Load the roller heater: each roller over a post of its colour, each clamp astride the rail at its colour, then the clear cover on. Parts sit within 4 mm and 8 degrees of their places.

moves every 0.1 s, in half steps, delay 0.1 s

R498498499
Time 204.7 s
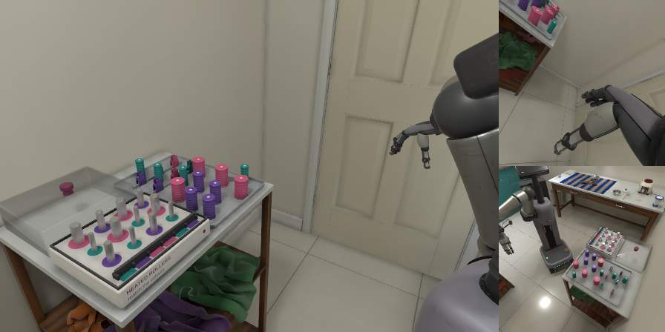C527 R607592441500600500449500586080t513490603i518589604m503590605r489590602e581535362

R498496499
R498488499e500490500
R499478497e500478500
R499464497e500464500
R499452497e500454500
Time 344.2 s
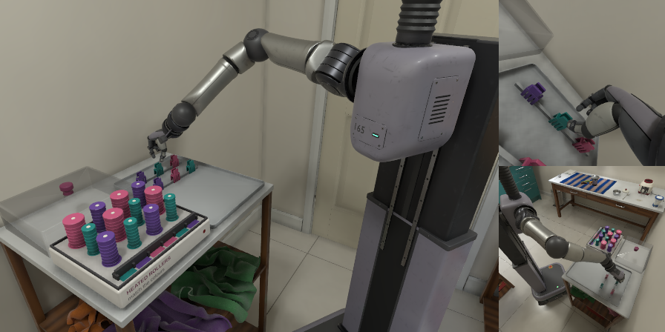C527 R427614488488599507415486552011t513522604i513556606m505537563r492534555e508528494

R501498498
hold
hold
R501504498
R499516497
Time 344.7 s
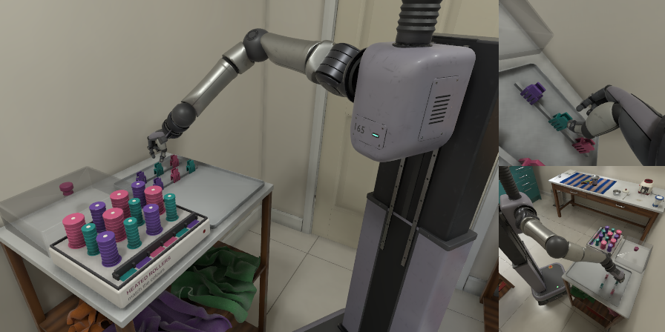C527 R426614488488599507415486551011t513522604i513556606m505537563r492534555e508528493

R499526497
R499532497t500501500i500498500
R501526498t500505500i500494500
R501518498
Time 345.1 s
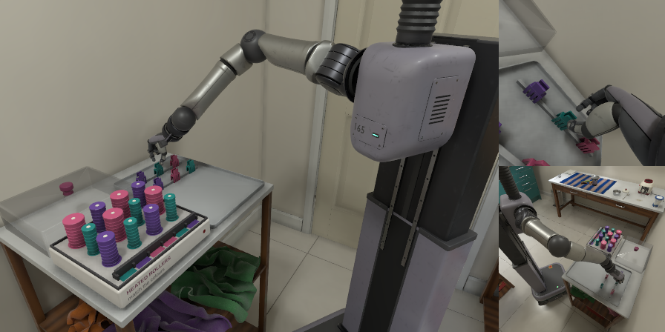C527 R426618488488599507415486551011t513522604i513556606m505537563r492534555e506528491

Ri500494500
Rt500504500i501494500
Rt500502500i500496499
Rt500506498i501492497m500500498r500500499
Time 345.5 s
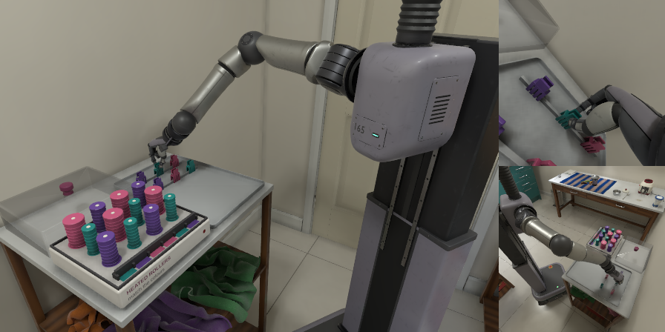C527 R426620488488599507415486551004t513526605i513551606m505537563r492534555e505529490

R503500499t501510496i502489495m500500497r500500497
Rt501512496
Rt501513496i502489496m500500497
Rm500500497r500500498
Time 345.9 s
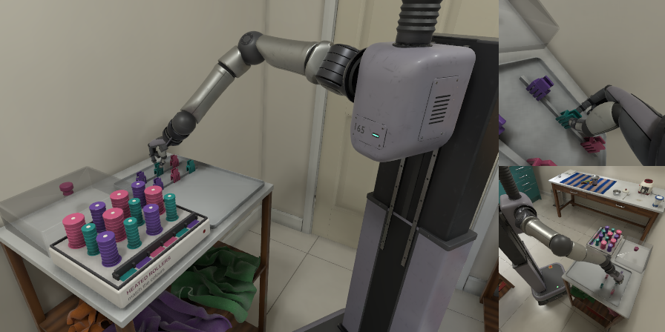C527 R426621488488599507415486551003t513527604i514549605m505537560r492534553e505529490

R501494498r500500498
R501480498t501511497m500500497r500500498
R502458496e523490521
R502424488m500500497r500500498e537484533
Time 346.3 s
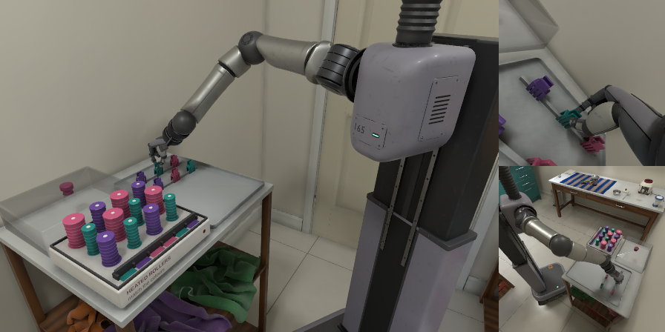C527 R426620488488599507415486551003t513527604i514549605m505537557r492534551e505529490

R507400470e543486539
R511394438497502501500
R515402404m500501498r500501498
R518420378496500503500
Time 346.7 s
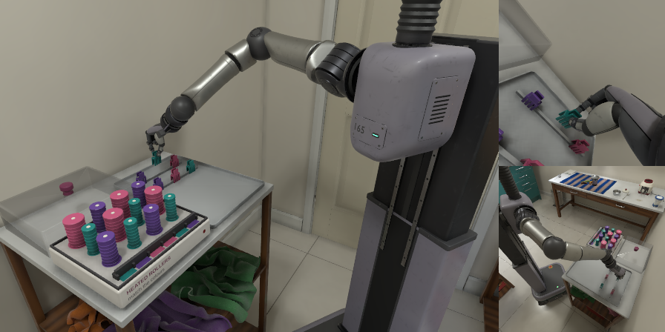C527 R427607484488599507416486552003t513527604i514549605m505537555r492534549e511526496

R519436363496500503500
R520450357495500502500
R520460352495500502500t502512496r500501500
R520468348495500502500
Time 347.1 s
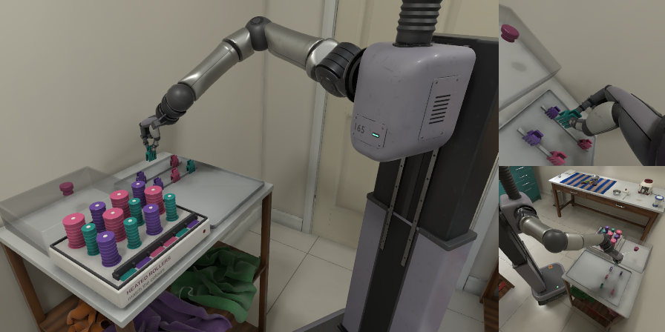C527 R429595464486599505416486552003t513527604i514549605m505538553r492535547e508519491

R521474346495500502500
R521480346495500502500e454470407
R523482347495500502500
R523484347495498502500
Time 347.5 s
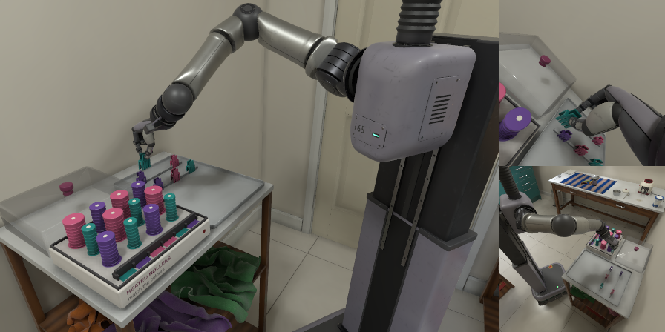C527 R432591440485599502416486553003t513528604i514549605m505538553r492536547e500511477

R523486347494498503500
R524488345
R524492345494500503500
R522494344
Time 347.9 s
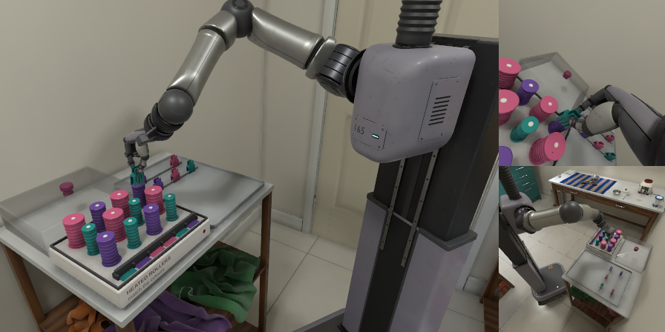C527 R436588416484599500416486553003t513528604i514549605m505538553r492536547e494509460

R523498347494500503500
R523504347
R524512349494498503500
R523526356
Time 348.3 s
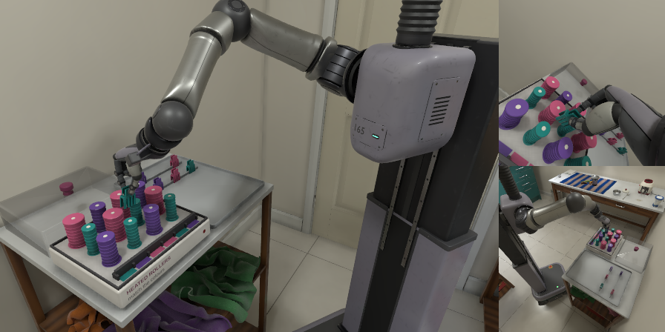C527 R439588391482598497417487553003t513528604i514549605m505538553r492536547e492510440

R521542373495500502500
R515558408496500503500
R510564447
R505554478
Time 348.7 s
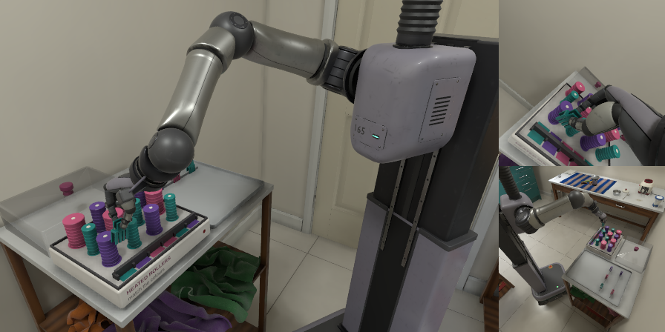C527 R442594370482598495417487554003t513528604i514549605m505538553r492536547e492517422

R502536492
hold
R503506499
hold
